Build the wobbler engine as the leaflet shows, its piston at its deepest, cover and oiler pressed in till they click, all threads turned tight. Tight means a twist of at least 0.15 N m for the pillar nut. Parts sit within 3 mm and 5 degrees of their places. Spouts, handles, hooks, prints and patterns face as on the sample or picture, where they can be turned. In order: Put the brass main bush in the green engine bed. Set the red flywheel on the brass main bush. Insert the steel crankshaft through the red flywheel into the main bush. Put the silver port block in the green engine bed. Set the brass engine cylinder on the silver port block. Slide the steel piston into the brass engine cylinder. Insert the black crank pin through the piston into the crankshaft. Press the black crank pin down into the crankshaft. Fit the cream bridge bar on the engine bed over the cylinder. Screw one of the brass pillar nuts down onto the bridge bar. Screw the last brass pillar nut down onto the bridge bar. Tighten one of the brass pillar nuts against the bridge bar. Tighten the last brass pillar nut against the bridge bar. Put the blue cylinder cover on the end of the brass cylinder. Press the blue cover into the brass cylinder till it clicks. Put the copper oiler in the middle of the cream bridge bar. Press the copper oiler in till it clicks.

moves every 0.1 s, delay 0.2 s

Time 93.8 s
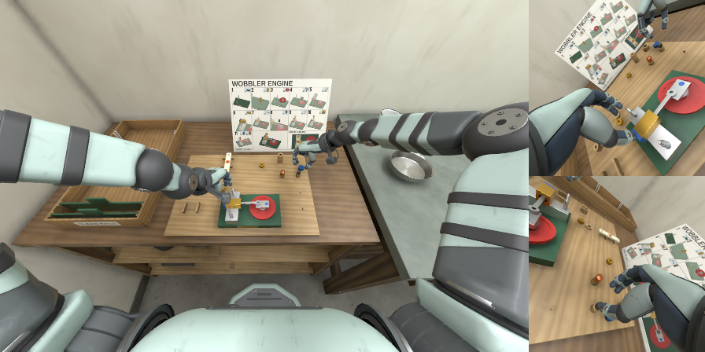C553 R535626359491599493417497556029t513519604i520560605m505560605r492534556e583541295 L469616323514599498485500401042t513488605i520432606m505433605r492467555e424515270 E500553

R502510501502498498500 L498507500
R501505499 L499503499500500500500
hold
hold
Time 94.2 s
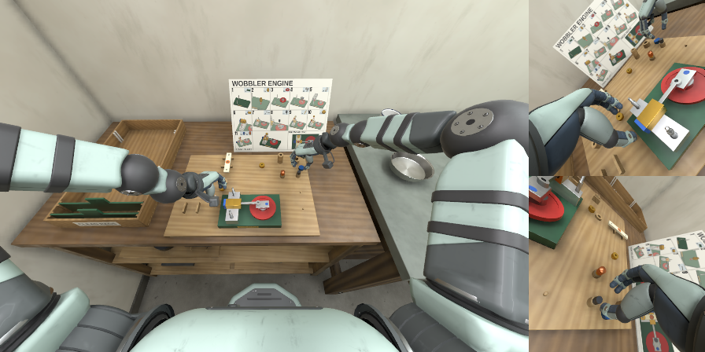C553 R534631361499600499413500549029t513519604i520560605m505560605r492534556e577542298 L465621323516599498484500401043t513489605i520433606m505432605r492466555e414520271 E500553

L500499499
hold
R501500499
L501499500
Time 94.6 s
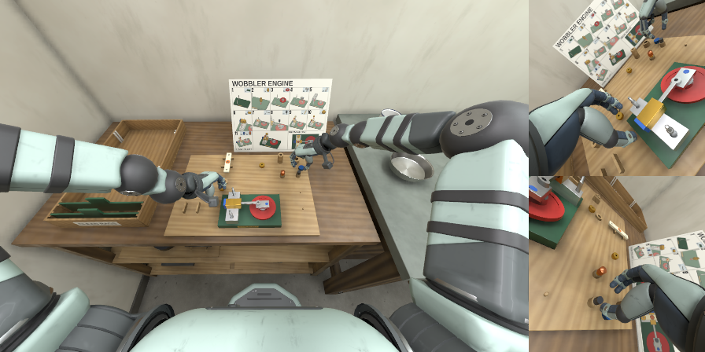C553 R534631361499600499413500549029t513519604i520560605m505560605r492534556e578542298 L465621323516599498484500401043t513489605i520433606m505432605r492466555e414521272 E500553

R501500499 L502499500
L501499499
hold
hold
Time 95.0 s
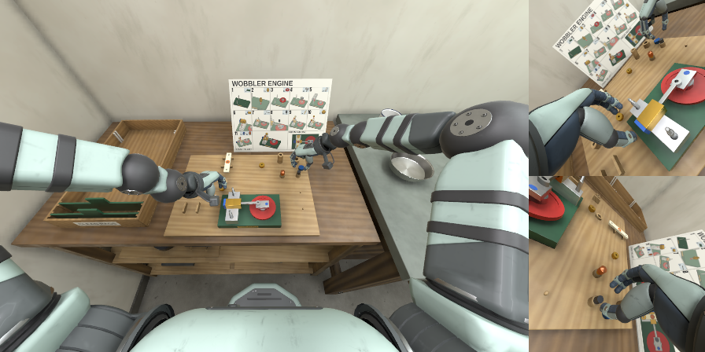C553 R535631361499600499413500549029t513519604i520560605m505560605r492534556e578543298 L465621323516599498484500401043t513489605i520433606m505432605r492466555e415520272 E500553

R500504498
R500510498501499499500i500499500m500499500
R500513498t500501500
R499514498t500504500i500498500m500498500r500500499
R500511499t500500501i500499500m500499500r499500500
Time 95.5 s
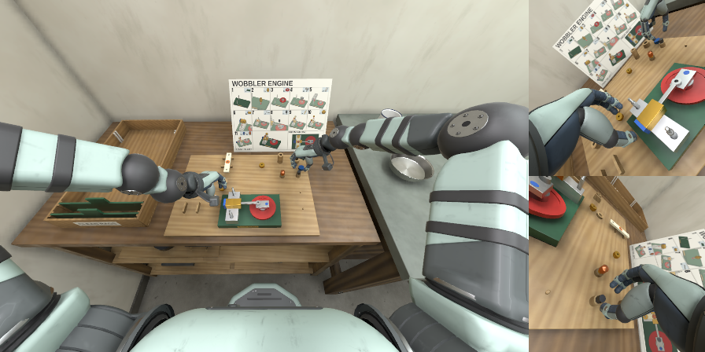C553 R535633361500600499413500548029t513519604i520560605m505560605r492534556e577544299 L465621323516599498484500401043t513489605i520433606m505432605r492466555e415520272 E500553

R500507499t500502500i500497500m500497500r499500500
Rt500503500m500498500r500500499
Rt500501500i500499500m500499500r501500500
Rt500502500i500499500m500499500
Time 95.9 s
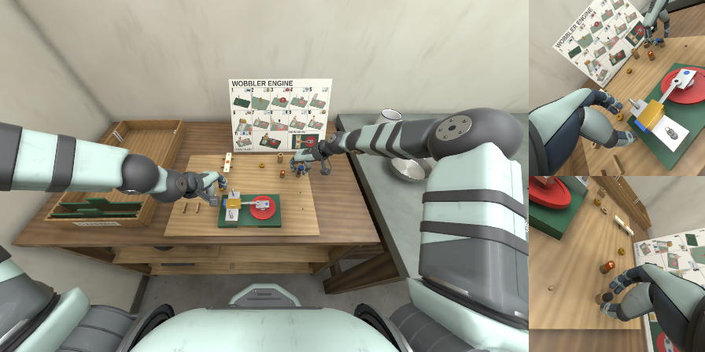C553 R535638361500600499412500548026t513520604i520558605m505558605r491534555e577547300 L465621323516599498484500401043t513489605i520433606m505432605r492466555e415520271 E500553

Rt500506499i500497499m500497499r500500499
Rt500502500i500497500m500497500r500500501
Rt500503500i500496500m500496500
Rt500502501m500496501r500500501
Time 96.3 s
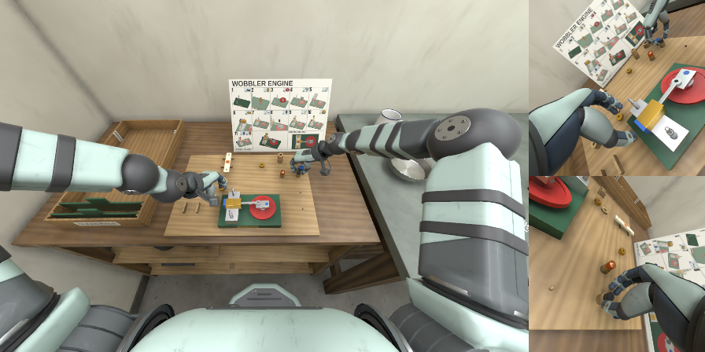C553 R534638361500600499412500548018t513525604i520555605m505555605r492534555e577547300 L465621323516599498484500401043t513489605i520433606m505432605r492466555e415520272 E500553

Rt500503500i500496500m500496500
Rt500504500i500496500m500495500
Ri500496500m500495500
R500500499t499500500i500495500m500495500
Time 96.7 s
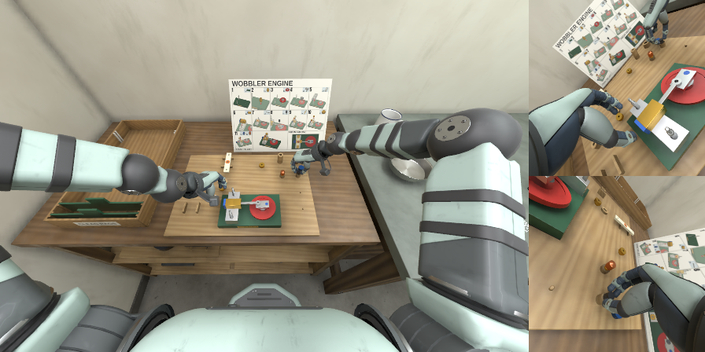C553 R534638361500600499412500548012t513527605i520551605m505551605r492534556e577547300 L465621323516599498484500401043t513489605i520433606m505432605r492466555e415520272 E500553

Rt500502500i500499500m500500499
Rt500507498i499498499m500499499r500500499
Rt501512496m500498498r500500497
Rt501510497i499497499
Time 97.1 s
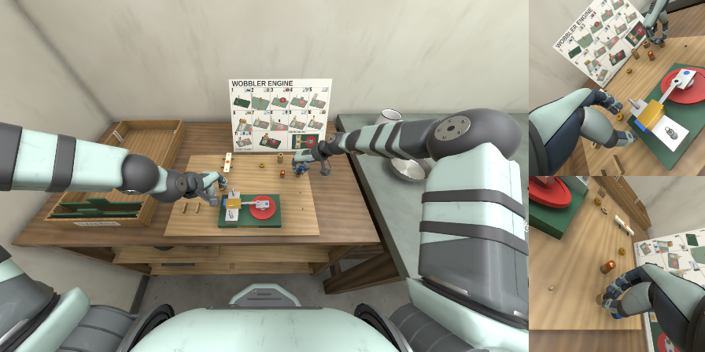C553 R534638361500600500412500548009t513527605i520548606m505548605r492534556e577547300 L465621323516599498484500401043t513489605i520433606m505432605r492466555e415520272 E500553

Ri499495498m500496498
Rr500500498
Rr500500498
Rr500500498
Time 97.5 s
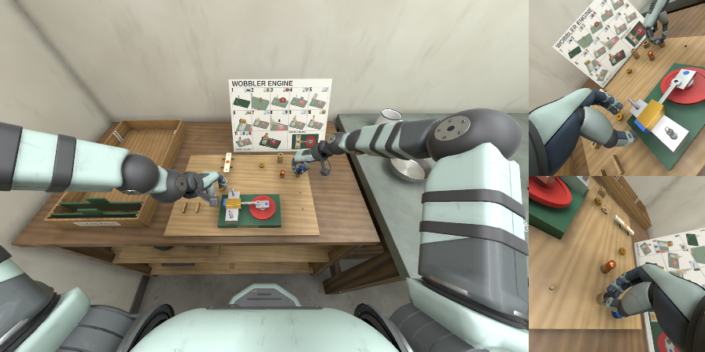C553 R535639361500600499412500548007t513529604i520549605m505548605r492534553e577547300 L465621323516599498484500401043t513489605i520433606m505432605r492466555e414520272 E500553

hold
Rr500500498
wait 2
Rr500501498
hold
R499499499
hold
R499498499r500501499
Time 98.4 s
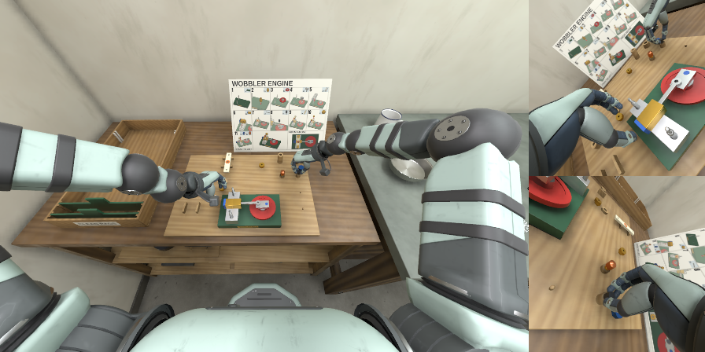C553 R535639361500600499412500548007t513529604i520549605m505548605r492535548e577547300 L465621323516599498484500401043t513489605i520433606m505432605r492466555e415520272 E500553

hold
R499499499
R499498499
R499494499
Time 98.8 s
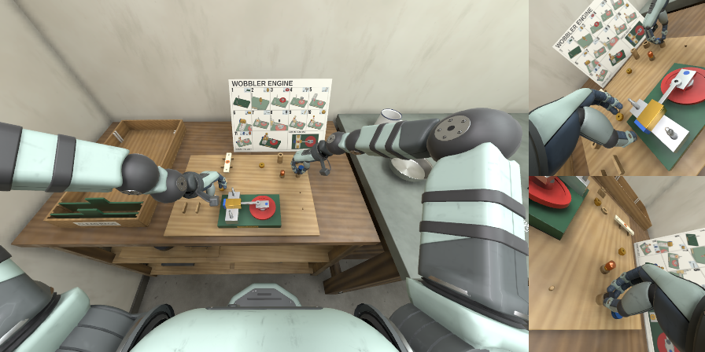C553 R534638361500600499412500548007t513529604i520549605m505548605r492536547e577547300 L465621323516599498484500401043t513489605i520433606m505432605r492466555e414520272 E500553

R499487498
R497478496500498500500e503490494
R493472491500495500500
R483469480500491500500
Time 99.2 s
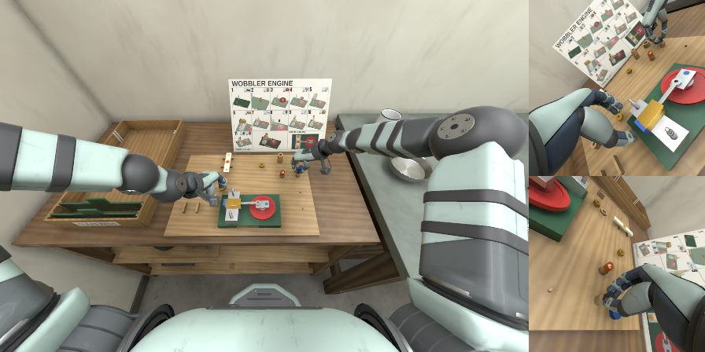C553 R534636361500600500412500548007t513529604i520549605m505548605r492536547e577545299 L465621323516599498484500401043t513489605i520433606m505432605r492466555e414520271 E500553

R473471471500489500500
R466475465500488500500
R464479462500488500500
R463483461500488500500
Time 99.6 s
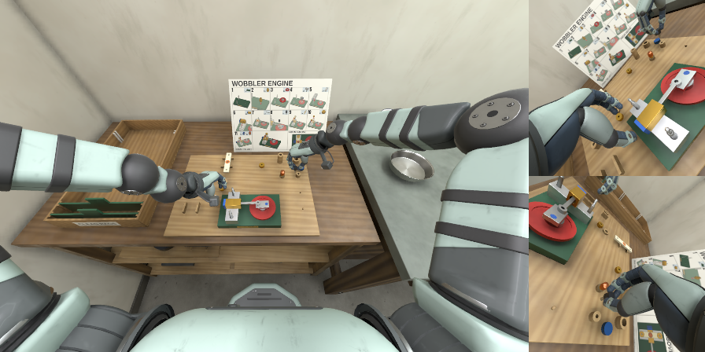C553 R527624353500600500407500538007t513529604i520549605m505548605r492536547e576536294 L465621323516599498484500401043t513489605i520433606m505432605r492466555e414520271 E500553

R463487461500488500500
R463491461500487500500
R462494460500487500500
R465501463500487501500
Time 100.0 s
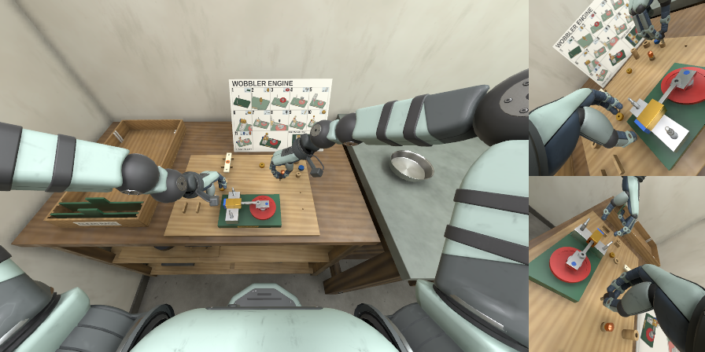C553 R512617337501600500402500521007t513529604i520549605m505548605r492536547e571527289 L465621323516599498484500401043t513489605i520433606m505432605r492466555e415520272 E500553

R470508469500488501500
R483513481499491500500
R493513491
R499508497500499501500
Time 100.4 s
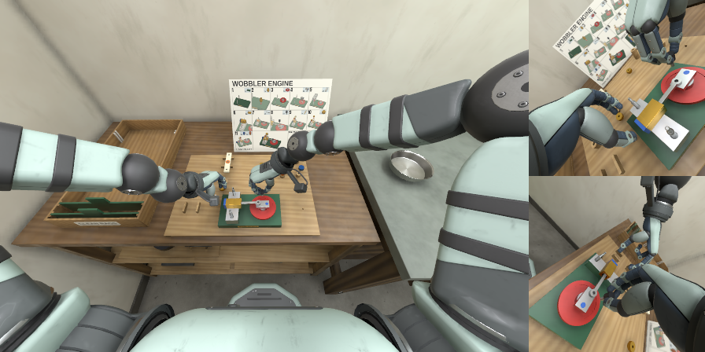C553 R497617322500600501400500502007t513529604i520549605m505548605r492536547e562524289 L465621323516599498484500401043t513489605i520433606m505432605r492466555e415520272 E500553

R501502499
hold
hold
hold
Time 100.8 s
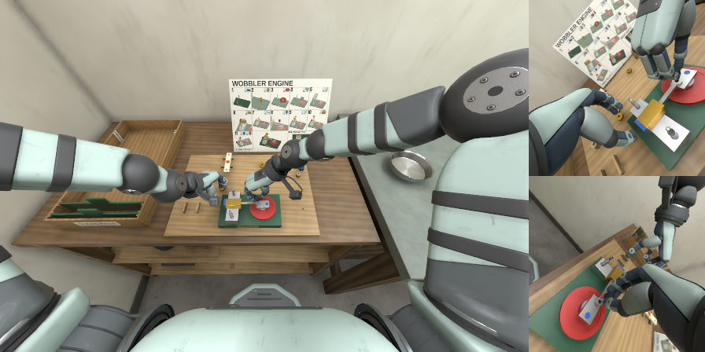C553 R495621320500600500400500498007t513529604i520549605m505548605r492536547e560526291 L465621323516599497484500401043t513489605i520433606m505432605r492466555e415520272 E500553

Rt502509497i500496499m499496499
hold
R502500500
hold
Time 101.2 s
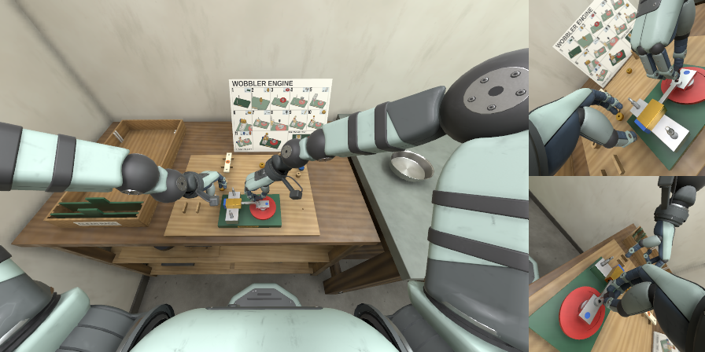C553 R495621320500600500400500498007t513529604i520549605m505548605r492536547e561526291 L465621323516599498484500401043t513489605i520433606m505432605r492466555e415520272 E500553

R501499499
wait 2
R501501499
R502502500501500500500t500508498i498494498
hold
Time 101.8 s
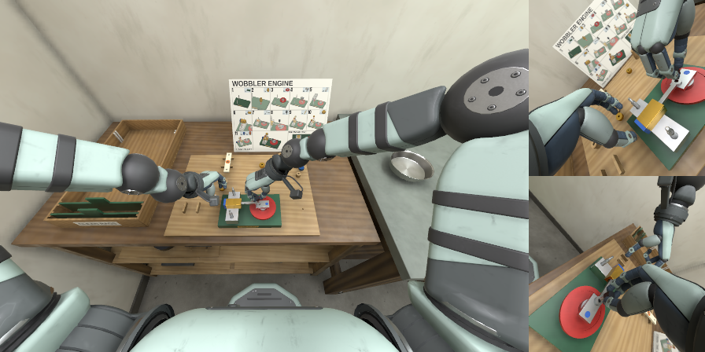C553 R495621320500600500400500498006t514530604i521550606m504547605r492536547e561526291 L465621323516599498484500401043t513489605i520433606m505432605r492466555e415520272 E500553

hold
hold
hold
R501502499
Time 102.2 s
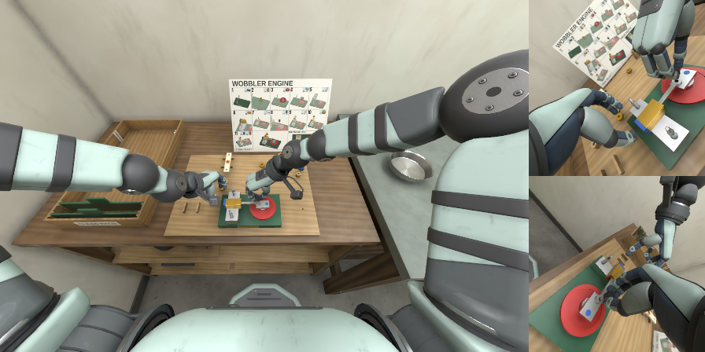C553 R496622321500600501400500498007t513529604i520549605m504547605r492536547e561527291 L465621323516599498484500401043t513489605i520433606m505432605r492466555e415520272 E500553

R501504499
R500505499
R500504499
hold
hold
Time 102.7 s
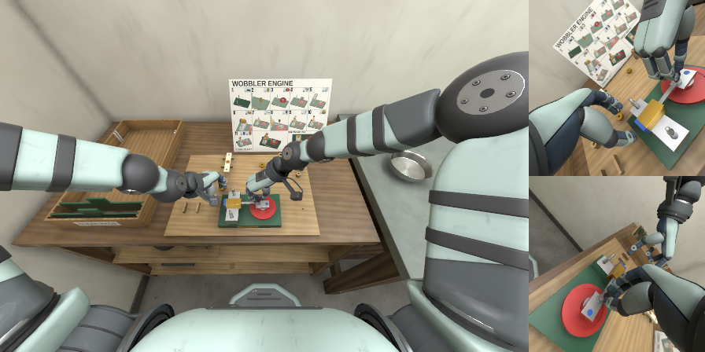C553 R496623321500600501400500498007t513529604i520549605m504547605r492536547e560527292 L465621323516599498484500401043t513489605i520433606m505432605r492466555e415520272 E500553

R501499499501500500500
R500497499
R499497499501500501500
hold
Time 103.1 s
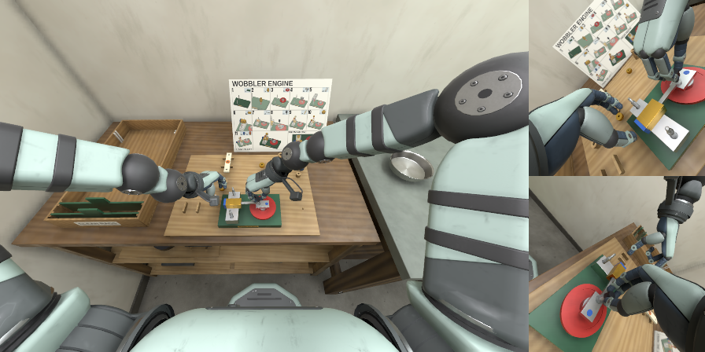C553 R496623321500600502400500498007t513529604i520549605m504547605r492536547e560527292 L465621323516599498484500401043t513489605i520433606m505432605r492466555e415520272 E500553

hold
hold
R502501499
R502503499
R502504499
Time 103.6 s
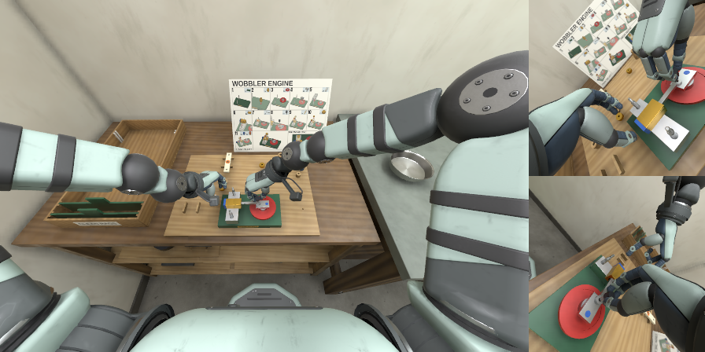C553 R495622321499600502400499498007t513529604i520549605m504547605r492536547e560527291 L465621323516599498484500401043t513489605i520433606m505432605r492466555e415520272 E500553

R501504499
hold
hold
hold
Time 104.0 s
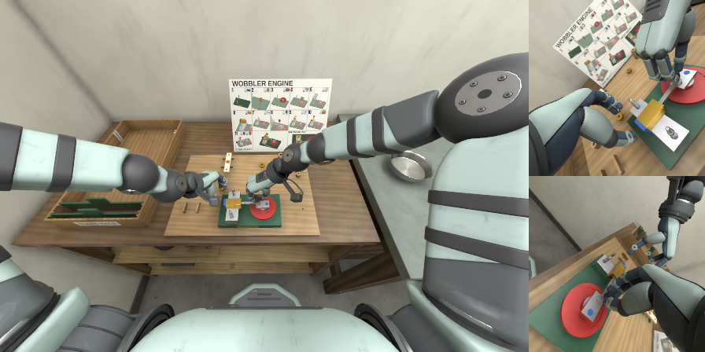C553 R496624321499600502400499498007t513529604i520549605m504547605r492536547e560528292 L465621323516599498484500401043t513489605i520433606m505432605r492466555e415520272 E500553

hold
hold
R501499498
Rt499508498m501498499
hold
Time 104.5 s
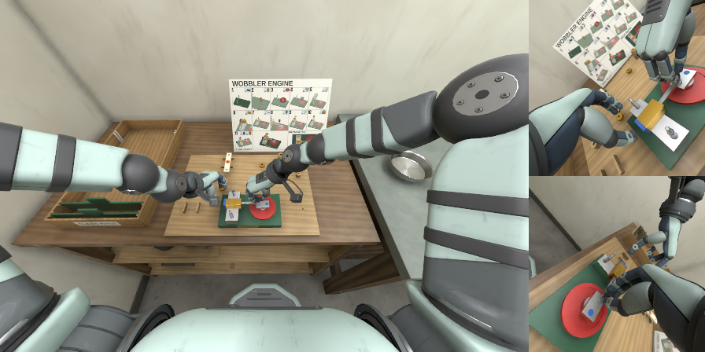C553 R496624321499600502400499498007t513529604i520549605m504547605r492536547e560528292 L465621323516599498484500401043t513489605i520433606m505432605r492466555e415520272 E500553

hold
R500500498
R500500497
R501499497
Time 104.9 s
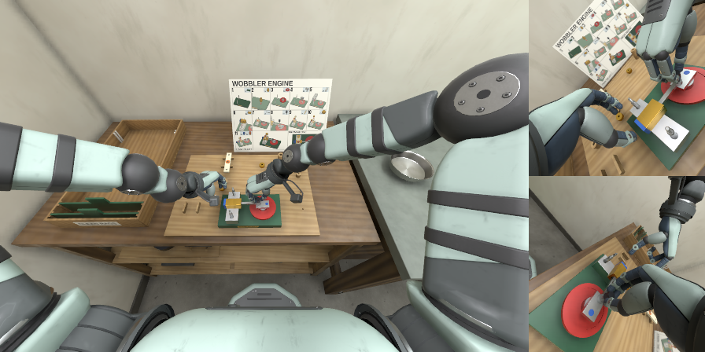C553 R496624320499600502400499498007t512529605i520549605m505548605r492536547e560528292 L465621323516599498484500401043t513489605i520433606m505432605r492466555e415520272 E500553

R501499498
Rt502508497
hold
hold
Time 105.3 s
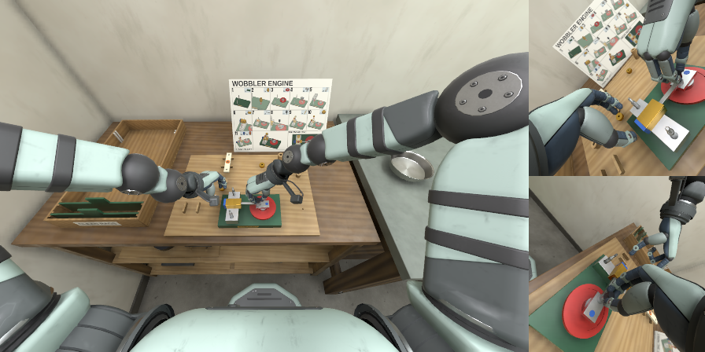C553 R496624320499600502400499498007t512529605i520549605m506548605r492536547e561527292 L465621323516599498484500401043t513489605i520433606m505432605r492466555e415520272 E500553

R501502499500500499500
R501504498499500499500
hold
hold
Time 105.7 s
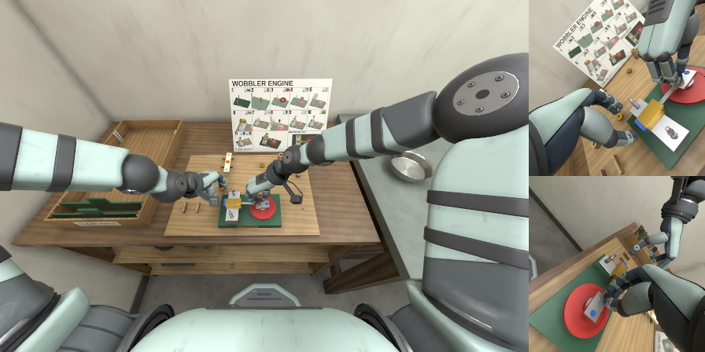C553 R496625320500600502400500498007t513529604i520549605m506548605r492536547e560528292 L465621323516599498484500401043t513489605i520433606m505432605r492466555e415520272 E500553

R501501499
hold
Rt502513496i499492497m499495498r500500501
R501500498t504527488i497485494m499488494r500500502
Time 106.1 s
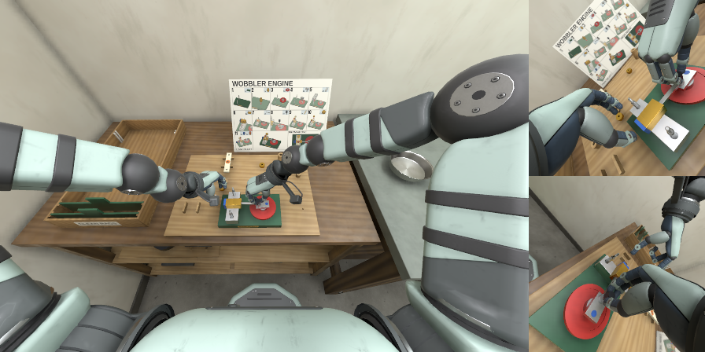C553 R496625320500600502400500498007t513529604i520549605m505548605r492536547e560528293 L465621323516599498484500401043t513489605i520433606m505432605r492466555e415520272 E500553

R501499498t504526488i497486494r500500501
Rt501508497i499495498m500496498
Rt500498500i501500500m500501500r500500499
Ri500501500
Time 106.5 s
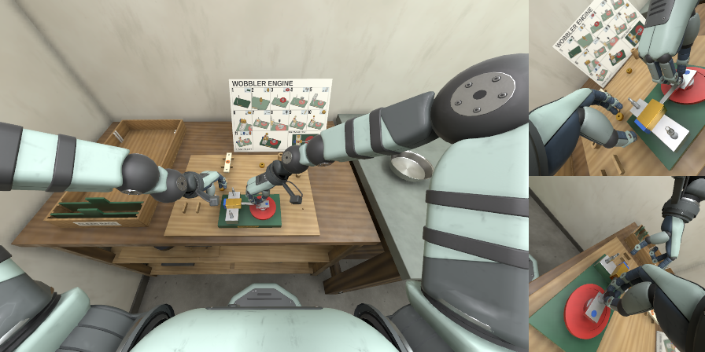C553 R496625320500600501400500498005t513531604i519549605m505548605r492536548e560528292 L465621323516599498484500401043t513489605i520433606m505432605r492466555e415520272 E500553

Rt500498500m500502500r500500499
Ri499501500
Rt500497500i500503500m500504500
Rt500493500i500508499m500508500r500499502
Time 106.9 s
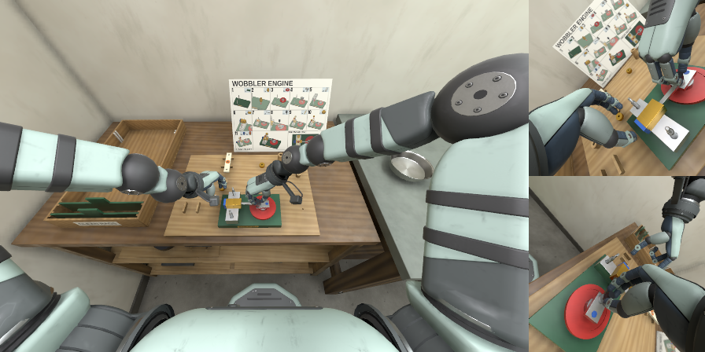C553 R496625319500600501400500498010t513528604i520551606m505549605r492536547e560528292 L465621323516599498484500401043t513489605i520433606m505432605r492466555e415520272 E500553

Rt500493500i500507500m500508500r500499504
Rr500499506
hold
Rr500499504
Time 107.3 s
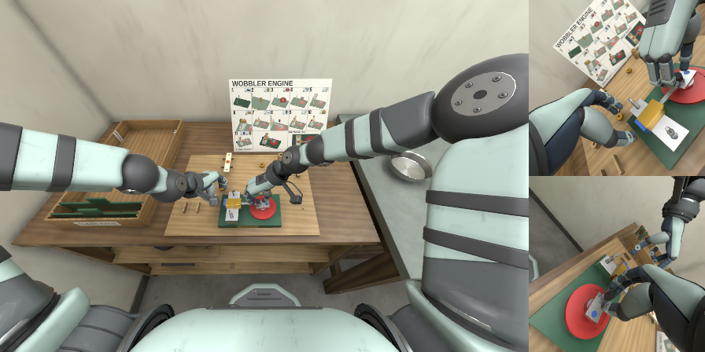C553 R496625320500600501400500498024t513521604i520558605m505557605r492535550e560528292 L465621323516599498484500401043t513489605i520433606m505432605r492466555e415520272 E500553

hold
Rr500500502
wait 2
R501498499
R501494499
R501489499500500502500e509499498
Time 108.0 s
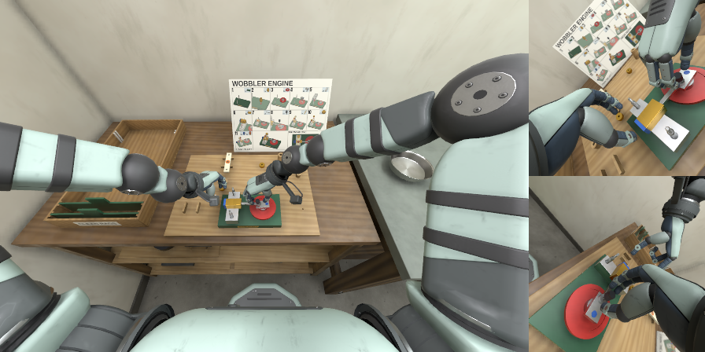C553 R496625320500600501400500498026t513520604i520558606m505558605r492534555e560528292 L465621323516599498484500401043t513489605i520433606m505432605r492466555e415520272 E500553

R502489499500500508500
R504492500499500514500
R505495500499500517500
R504496500499500517500
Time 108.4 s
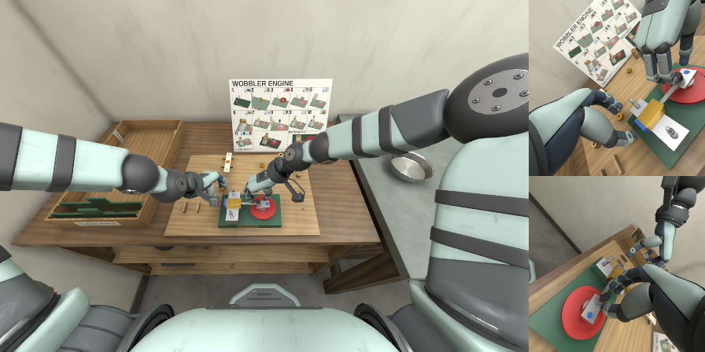C553 R496621320495600501400495498026t513520604i520558606m505558605r492534555e565528292 L465621323516599498484500401043t513489605i520433606m505432605r492466555e415520272 E500553

R502496500499500513500
R501497499499500509500
hold
R500500499
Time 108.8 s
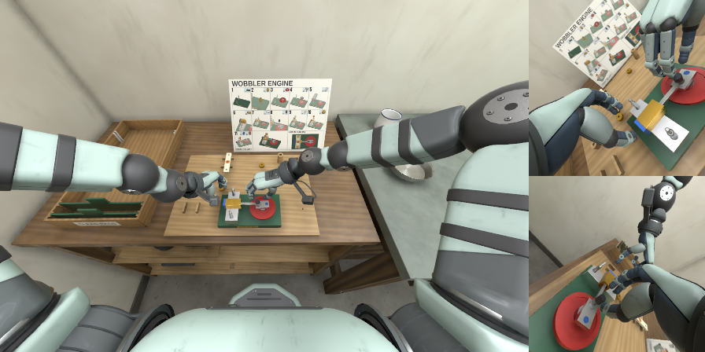C553 R496620320474597500403474498026t513520604i520558606m505558605r492534555e575535294 L465621323516599498484500401043t513489605i520433606m505432605r492466555e414520272 E500553

hold
hold
Ri500501500
Rt513506500i501510500m500504501r500499501
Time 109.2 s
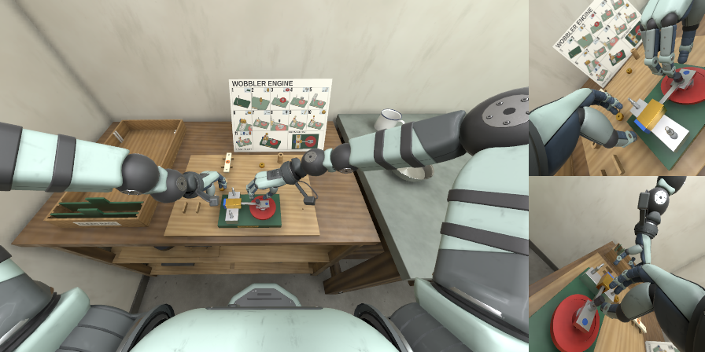C553 R496619320469595499405469498026t513520604i520558606m505558605r492534555e577536294 L465621323516599498484500401043t513489605i520433606m505432605r492466555e415520272 E500553

Rt533520494i502530497m500520503r499500515
Rt542537482i502547487m500548497r497519539
Rt531549468i502548478m499560483r495562540
Rt503551462i500529483m498543482r494585511
Rt491534474r496568488
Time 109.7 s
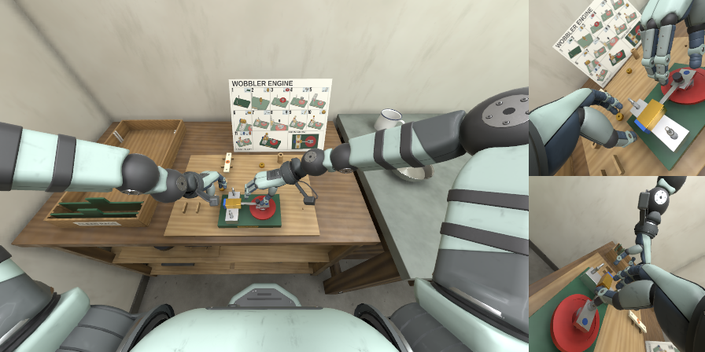C553 R496619320469595499405469498035t544536600i522587603m505580609r491534573e577536294 L465621323516599498484500401043t513489605i520433606m505432605r492466555e415520272 E500553

Rt490515489i500505495m499508492r499525489
Rt497500500i497495505m500499501r500504497
Rt497489508i493470519m499470515r501482510
Rt491478510i493441522m500427506r503441508
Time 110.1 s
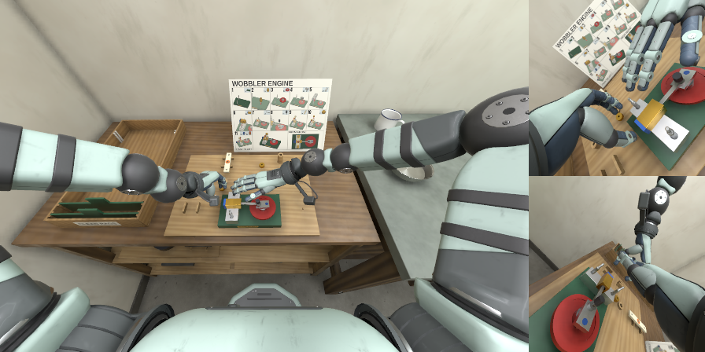C553 R496619320469595499405469498023t552584564i522616586m504623591r485616588e577536294 L465621323516599498484500401043t513489605i520433606m505432605r492466555e415520272 E500553

Rt481468507i496433512m501421475r506422479
Rt473463498i499454501m502446460r505441458
Rt479473494i500479497r503476461
Rt488484495i500495499m501497489
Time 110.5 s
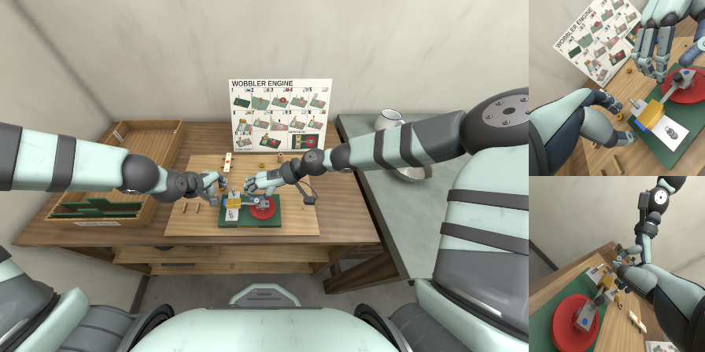C553 R496619320469595499405469498000t540565574i514565608m504555596r488557596e577536294 L465621323516599498484500401043t513489605i520433606m505432605r492466555e415520272 E500553

Ri500499500m501499495r500500494
Rt498499498i500498499m500500496
R500502499t497499498i500497499
R499505498500501501500t498499499
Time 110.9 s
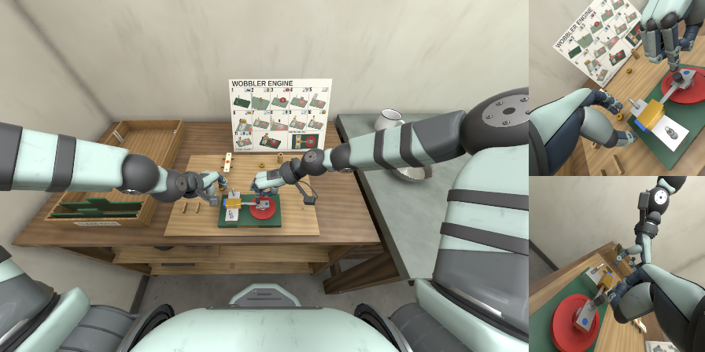C553 R496619320469595499405469498000t520538569i514543606m505537565r491534557e577536294 L465621323516599498484500401043t513489605i520433606m505432605r492466555e415520272 E500553

R499506498
R499506499
R500505499
R500503499
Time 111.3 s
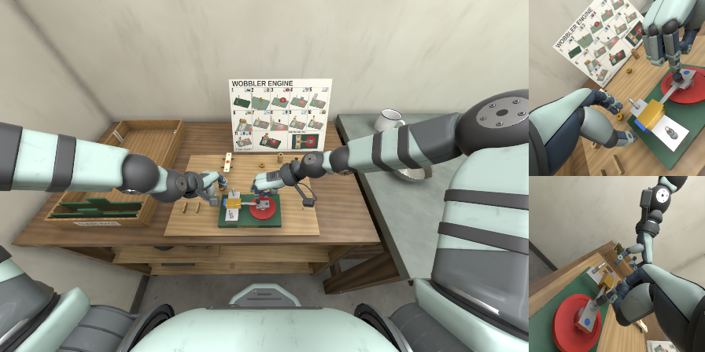C553 R496621320468595499405468499000t518537568i514540605m505537562r491534556e577538295 L465621323516599498484500401043t513489605i520433606m505432605r492466555e415520272 E500553

R501503499
R501504499
R502505500
R503506500
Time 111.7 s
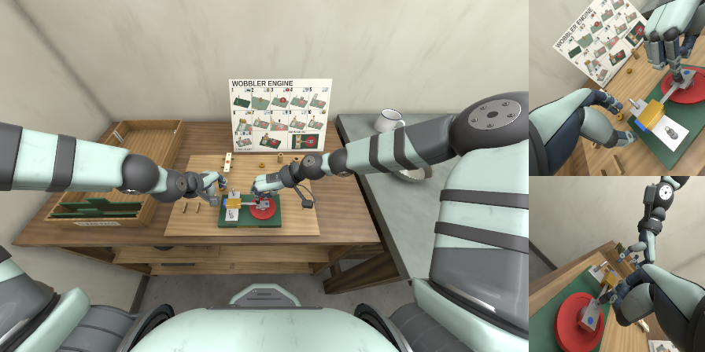C553 R495623320468595499405468499000t518537568i514540605m505537562r491534556e577539296 L465621323516599498484500401043t513489605i520433606m505432605r492466555e415520272 E500553

R503508500
R503510500
R503511500i500498499
R503512500
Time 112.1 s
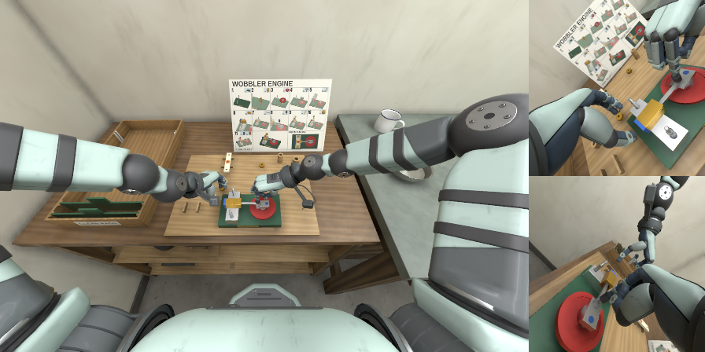C553 R496623321467594499406467499000t518537568i514542605m505537562r491534556e577540297 L465621323516599498484500401043t513489605i520433606m505432605r492466555e415521272 E500553

R503513500
R503514500
hold
Ri501495499
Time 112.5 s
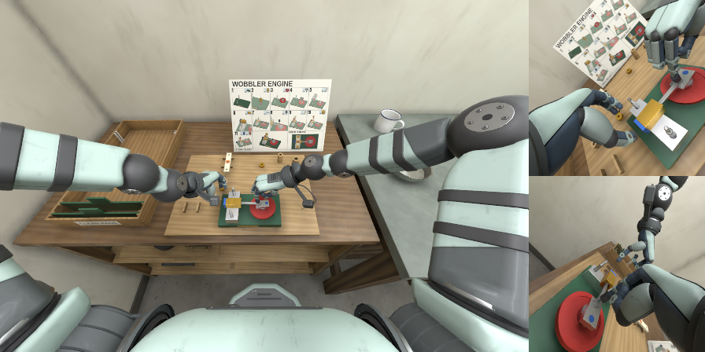C553 R496623321466594500406466498000t518537568i514543605m505537562r491534556e577540298 L465621324516599498484500401043t513489605i520433606m505432605r492466555e415521273 E500553

hold
hold
R503514500i501494498
Ri501493498
